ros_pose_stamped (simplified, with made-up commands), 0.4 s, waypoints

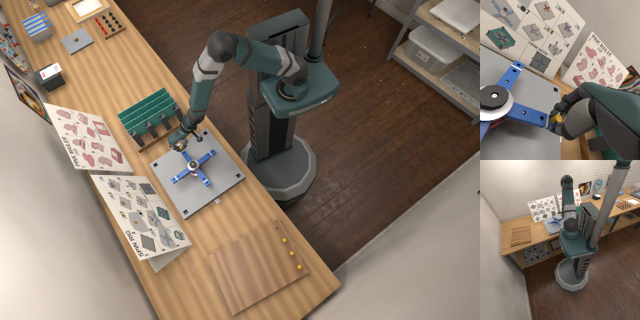R -3 -544 896, 2 -5 -100, -18 -98 4, 9, tips 13 32 124, 24 55 126, 6 57 125. Base. Camera 728 -453 2100, -41 10 -90, 40 91 -8
pose: {position: {x: -0.0032, y: -0.5445, z: 0.8963}, orientation: {x: 0.996, y: -0.088, z: 0.011, w: 0.023}}
gripper: {position: 0.0090}
thumb: {thumb_x: 0.0134, thumb_y: 0.0321, thumb_z: 0.1242}
index: {index_x: 0.0244, index_y: 0.0548, index_z: 0.1256}
middle: {middle_x: 0.0056, middle_y: 0.0573, middle_z: 0.1251}
base: {forward: 0.0000, left: 0.0000, turn_left: 0.000}

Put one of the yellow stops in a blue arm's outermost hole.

pose: {position: {x: -0.0034, y: -0.5451, z: 0.9117}, orientation: {x: 0.996, y: -0.089, z: 0.010, w: 0.024}}
gripper: {position: 0.0330}
thumb: {thumb_x: 0.0144, thumb_y: 0.0229, thumb_z: 0.1242}
index: {index_x: 0.0239, index_y: 0.0705, index_z: 0.1255}
middle: {middle_x: 0.0056, middle_y: 0.0696, middle_z: 0.1250}
